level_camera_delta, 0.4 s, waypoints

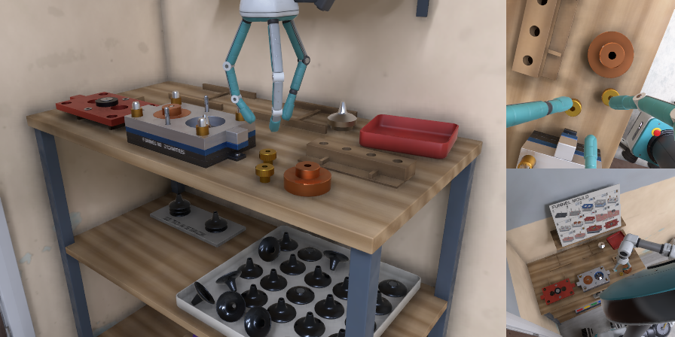R 21 219 706, 0 100 0, -79 0 -62, 49, tips 0 -31 199, 27 16 199, -27 15 199. Base. Camera 311, -1 39 92, 100 2 0

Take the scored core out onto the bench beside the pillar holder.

R389488610500477500501t500500500i500500500m500500500 B500500500
